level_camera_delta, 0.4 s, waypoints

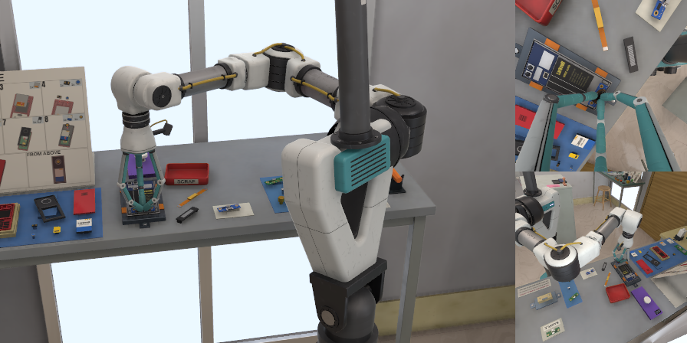R -261 867 1481, 1 100 -6, 20 -6 -98, 4, tips 0 -15 198, 5 2 199, -5 2 199. Base. Camera 901, 0 46 89, 100 0 0

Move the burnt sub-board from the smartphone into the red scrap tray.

R508476520500500500499t500507498i487493495m512493495 B500500500
